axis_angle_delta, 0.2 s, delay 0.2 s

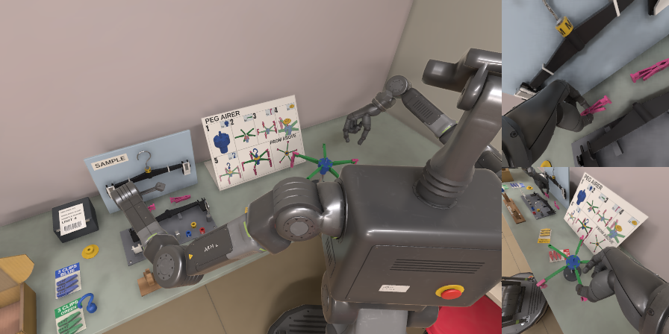R 508 -40 1046, -42 6 -91, 45 88 -16, 15, tips 15 26 125, 15 68 125, 6 43 74, -10 40 66, -21 39 59. L 313 726 836, 0 0 -100, -87 -50 0, 3, tips 15 -34 124, 16 -59 125, 7 -44 64, -10 -41 57, -22 -41 52. Base. Camera -363 306 1709, 73 2 -68, 4 -100 1

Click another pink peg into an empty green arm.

right position: 0.0 0.0 0.0; gripper: 1.5; thumb: 0.0 0.0 0.0; index: 0.0 -0.1 0.0; middle: 0.0 0.0 0.0; ring: 0.0 0.0 0.0; little: 0.0 0.0 0.0
left position: 0.0 0.0 0.6; rotation: -0.84 0.40 0.38 0.1; gripper: 0.0; thumb: 0.1 -1.1 -0.4; index: 0.2 1.1 -0.3; middle: 0.0 0.0 -0.1; ring: -0.1 -0.3 -0.2; little: 0.0 -0.1 -0.1
base: 0.0 0.0 0.0
